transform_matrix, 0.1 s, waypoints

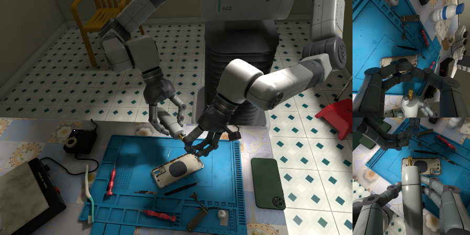R 634 -241 105, 44 33 -84, 60 -80 0, 33, tips 0 -25 145, 12 25 146, -12 25 146. L 727 -171 102, 42 -47 -78, 46 -63 63, 0, tips 0 9 129, 12 -7 131, -12 -4 130. Camera 1077 -134 632, -67 -14 -73, -12 99 -8
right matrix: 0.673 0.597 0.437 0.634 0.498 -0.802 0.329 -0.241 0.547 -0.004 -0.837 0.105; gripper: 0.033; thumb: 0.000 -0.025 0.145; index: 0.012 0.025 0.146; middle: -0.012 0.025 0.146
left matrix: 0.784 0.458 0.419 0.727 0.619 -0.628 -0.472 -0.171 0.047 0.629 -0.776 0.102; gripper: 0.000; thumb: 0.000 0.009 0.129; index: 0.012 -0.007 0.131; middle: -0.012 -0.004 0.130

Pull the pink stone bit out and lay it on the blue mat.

right matrix: 0.671 0.597 0.440 0.634 0.497 -0.802 0.330 -0.241 0.550 -0.002 -0.835 0.105; gripper: 0.018; thumb: 0.000 0.003 0.133; index: 0.012 0.002 0.138; middle: -0.012 0.002 0.139
left matrix: 0.784 0.459 0.419 0.737 0.619 -0.628 -0.472 -0.163 0.046 0.629 -0.776 0.102; thumb: 0.000 -0.006 0.118; index: 0.012 0.007 0.122; middle: -0.012 0.007 0.123
